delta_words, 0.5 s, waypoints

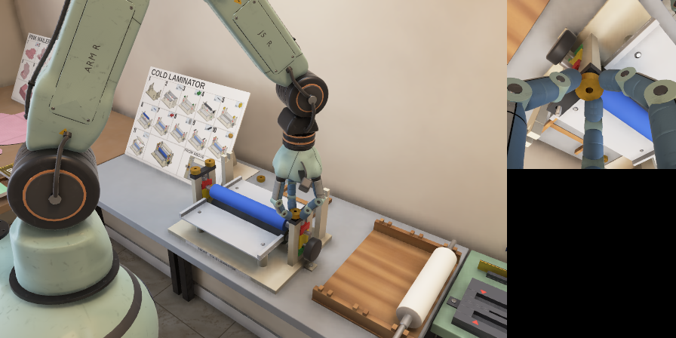R 82 491 697, 0 100 0, -90 0 45, 19, tips 0 -19 146, 14 8 146, -14 11 147. Base. Camera 644, 0 49 87, 100 0 0

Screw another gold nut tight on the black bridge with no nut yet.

R right 1 up 1 cw 67 close 15t500513494i483490489m517486488 B500500500
